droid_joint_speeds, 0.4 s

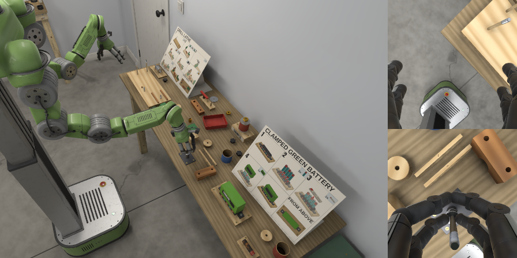R joints 11 -4 54 50 19 -97 148, 594 -338 78, 29 -23 -93, -63 -78 0, 0, tips 18 -6 143, 18 5 143, -18 11 148, -18 -12 148. L joints 33 -15 66 71 124 142 -133, 451 435 187, 17 11 -98, 72 -70 5, 126, tips 18 74 147, 18 -74 147, -18 -74 147, -18 74 147. Torso joints 817. Base. Camera 176 -1041 1113, 35 58 -74, 88 -48 4

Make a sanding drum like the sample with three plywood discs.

[0.00, 0.07, -0.16, -0.08, -0.09, 0.21, -0.06, 0.98, 0.000, -0.026, 0.013, 0.000, 0.038, 0.020, 0.000, 0.037, 0.023, 0.000, -0.038, 0.023, -0.01, 0.01, -0.01, -0.01, 0.00, 0.00, 0.01, 0.00, 0.000, 0.000, 0.000, 0.000, 0.000, 0.000, 0.000, 0.000, 0.000, 0.000, 0.000, 0.000, 0.000, 0.000, 0.000, 0.000]
